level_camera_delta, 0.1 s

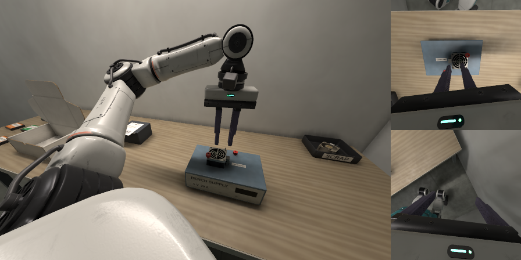R 448 94 -156, 0 100 0, 58 0 -81, 128. L 89 239 342, 0 100 0, -99 0 14, 30. Base. Head 54 30. Camera 400, 0 50 86, 100 0 0

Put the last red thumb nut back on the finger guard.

R500500500 L519501509501451500500 B500500500
